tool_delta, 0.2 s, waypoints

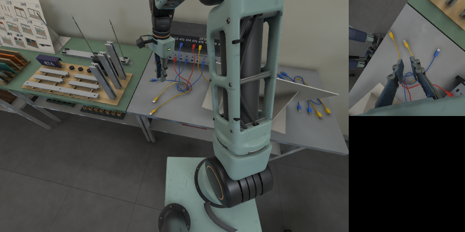R -63 492 493, -8 99 -12, -65 4 76, 22. Base. Camera 1405, 0 87 49, 100 0 0

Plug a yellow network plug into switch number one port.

R513503499499507492500 B500500500
